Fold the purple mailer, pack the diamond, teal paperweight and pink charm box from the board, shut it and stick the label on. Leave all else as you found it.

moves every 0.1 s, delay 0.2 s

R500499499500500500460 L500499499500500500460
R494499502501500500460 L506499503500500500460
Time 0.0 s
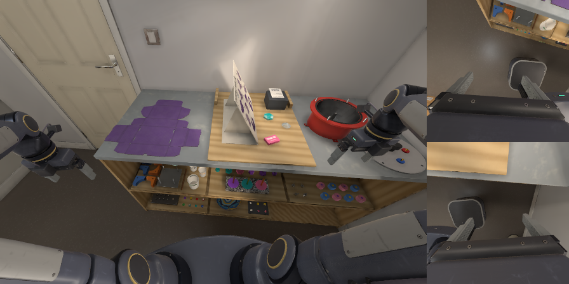C548 R615610328500600500600500508110e580535259 L384621317500600500600500508110e418536252 E496548

R485498507501500500460 L515499510501500500460
R472497513502500500460 L527500519502500500460
R461497518503500500460 L537499527502500500460
R455496521505500500460 L544499532503500500460
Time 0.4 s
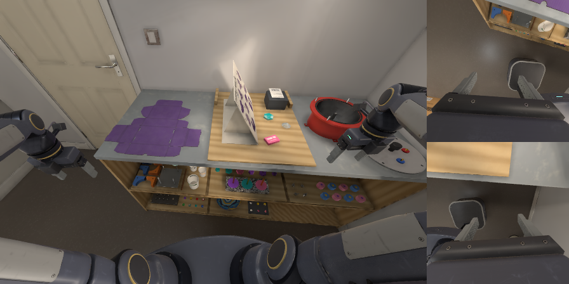C548 R612609329500600501600500508089e580535259 L386621319500600500600500508093e418536252 E496548

R452495523505500501460 L547499534503500500460
R452495523504500501460 L547499533503500500460
R451495524504500501460 L547498533503500500464
R451495524505500501468 L547498533503500500500
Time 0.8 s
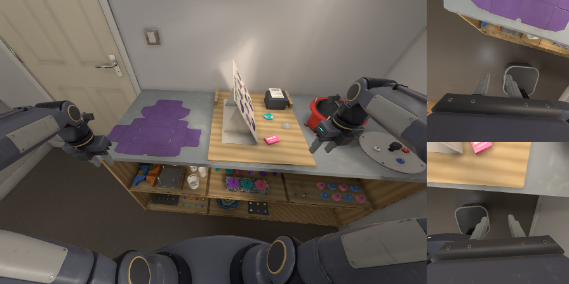C548 R592608339500600507600500508039e580535258 L406621334500600504600500508029e417537257 E496548

R451495523505500501500 L547498534503500500500
R451495523505500501500 L548499534503500500500
R455496522504500501500 L546499534504500500500
R461496518503500500500 L547499534
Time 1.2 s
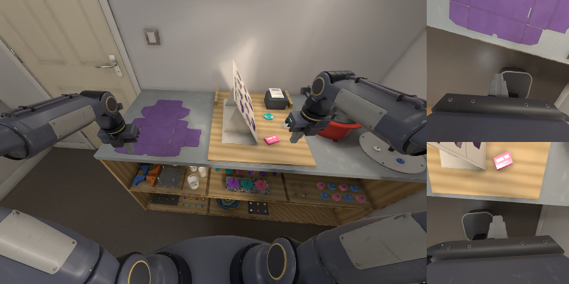C548 R572606349499599513600500508000e581535263 L425620348499600508600500508000e418538267 E496548

R471497513503500500500 L546498533503500500500
R483498507 L546498533503500500500
L547498533504501500500
L546499533504501500500
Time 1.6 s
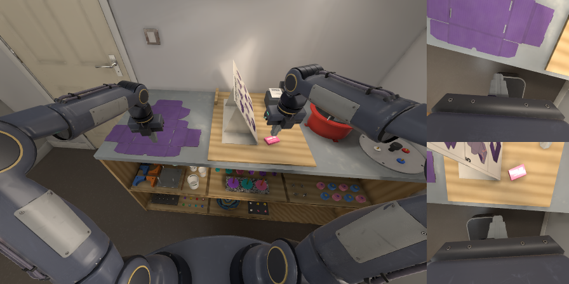C548 R557605356499599517600500508000e581536271 L444620362499599512600500508000e422541281 E496548

L544499531503500500500
R500499499 L538499527503500500500
L528499520
L516499511
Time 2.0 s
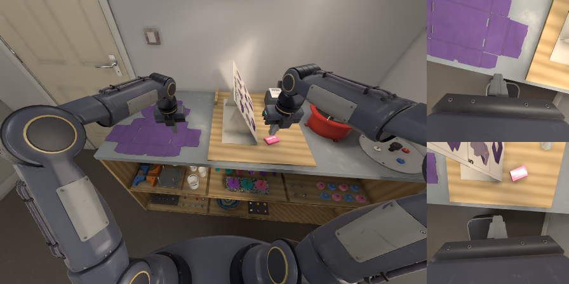C548 R557605356499598517600500508000e580536271 L461620374499599515600500508000e431546294 E496548

L506499504
hold
hold
hold
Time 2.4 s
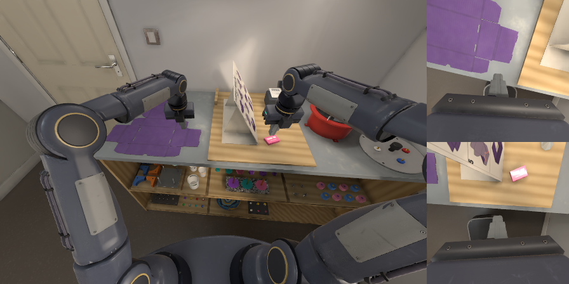C548 R557605356499598517600500508000e580536271 L469620380499599517600500508000e436549300 E496548

hold
hold
R500499498 L499499498
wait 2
R499499499
hold
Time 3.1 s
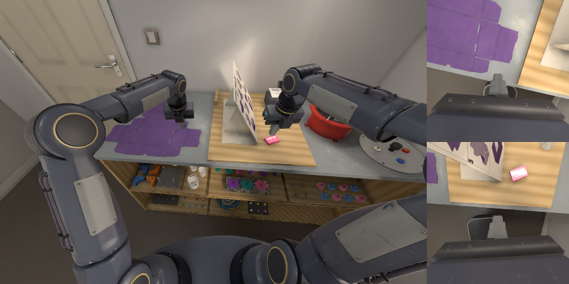C548 R557605356499598517600500508000e580536271 L468620380499599517600500508000e436549300 E496548

hold
B502504499
R500499499 B505512498
B508520496
B511528494
B515535493
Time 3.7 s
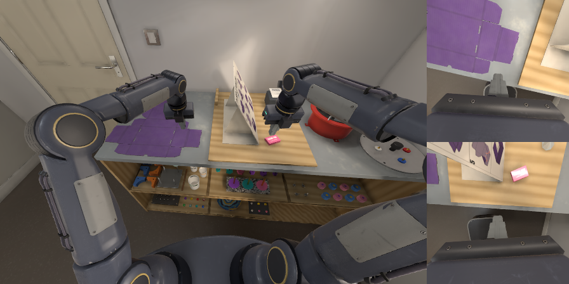C548 R556605356498598517600500508000e581536271 L468619380499599517600500508000e436549299 E496548

B518542492
B521549490
B522554489
B524558488
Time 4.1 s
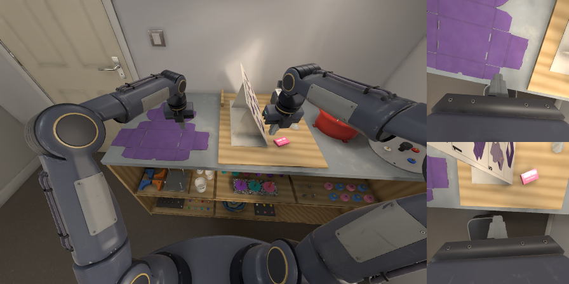C548 R556605356499598517600500508000e582536271 L468620380499599517600500508000e438549299 E496548

B526563487
B528566486
B529568487
B530570486
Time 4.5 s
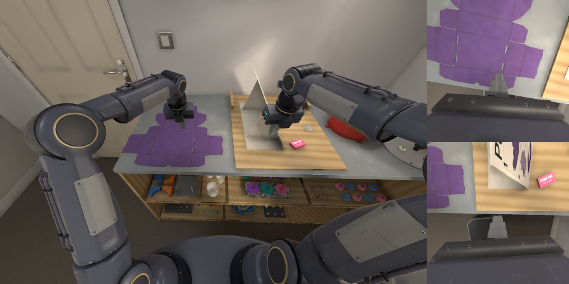C548 R557605356499598517600500508000e584536271 L468620380499599517600500508000e439549298 E496548

B529570486
B528569486
B528566487
B527563487
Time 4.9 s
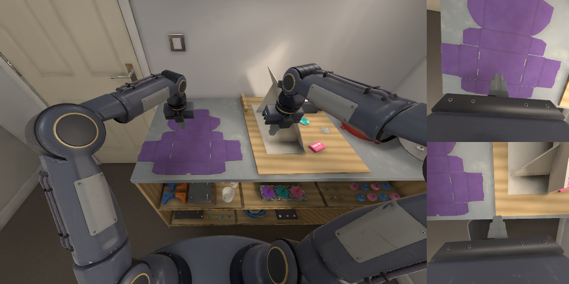C548 R557605356499598517600500508000e584536270 L469620380499599517600500508000e440549298 E496548

B525559488
B523556488
B521551490
B519545491
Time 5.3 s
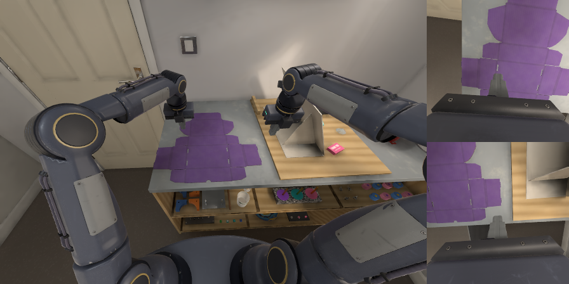C548 R557605356499598517600500508000e583536270 L469620380499599517600500508000e439549298 E496548

B516538493
B513530494
B509522495
B506514497
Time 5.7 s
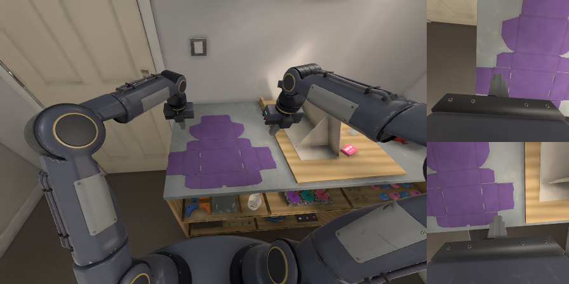C548 R557604356499598517600500508000e583536270 L469620380499599517600500508000e438549299 E496548

hold
hold
hold
hold
